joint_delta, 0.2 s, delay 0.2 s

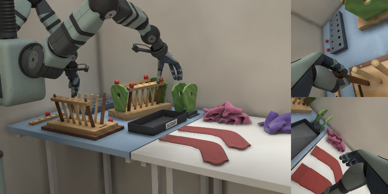R joints 164 49 12 111 39 -7 -42, 503 -358 252, -1 0 -100, 100 0 -1, 81, tips 13 -10 103, 18 89 104, 3 90 105, -11 90 102. L joints 145 -7 24 123 36 -13 49, 427 170 145, -23 0 -97, -75 -64 18, 8, tips 13 -26 104, 20 -46 106, 5 -48 106, -8 -36 47. Torso joints 724. Base. Camera -658 -1449 531, 67 71 -21, 72 -70 -4

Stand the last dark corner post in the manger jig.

L484493499499501508508492t501490497i499505498m500506497r500500501 B500500500
